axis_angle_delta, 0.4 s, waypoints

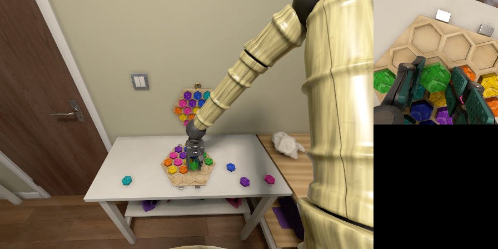R 583 -161 65, 1 1 -100, 20 98 1, 43. Base. Head -13 36. Camera 135 -20 661, 79 -18 -59, -22 -97 0

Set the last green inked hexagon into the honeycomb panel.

position: -0.1 -0.4 -0.2; rotation: -0.92 0.29 -0.27 0.2; gripper: 3.6
base: 0.0 0.0 0.0
